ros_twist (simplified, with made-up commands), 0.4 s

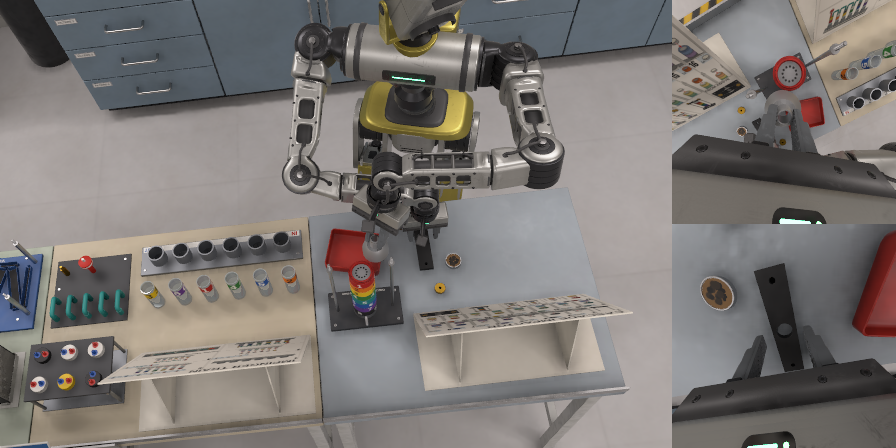R 288 70 36, 0 0 -100, 30 -95 0, 52. L 448 -16 289, 23 -10 -97, -40 -92 0, 20. Base. Camera 1116 150 1625, -45 -17 -88, -21 97 -8

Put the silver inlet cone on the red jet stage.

right_twist: {linear: {x: 0.005, y: -0.002, z: -0.015}, angular: {x: -0.01, y: -0.02, z: -0.02}}
right_gripper: {position: 0.052}
left_twist: {linear: {x: 0.064, y: -0.029, z: -0.001}, angular: {x: -0.01, y: -0.02, z: 0.00}}
left_gripper: {position: 0.000}
cmd_vel: {linear: {x: 0.000, y: 0.000}, angular: {z: 0.000}}
